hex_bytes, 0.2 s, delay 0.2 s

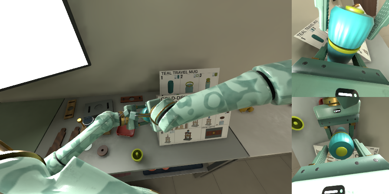R 20 413 290, -19 80 57, -25 -60 76, 80. L 16 468 334, 90 25 36, 15 59 -79, 67. Base. Head 22 46. Camera 669, 0 72 70, 100 0 0

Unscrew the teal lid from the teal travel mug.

7F38047FD8167EEB444488008008008008008007DC800800800800800
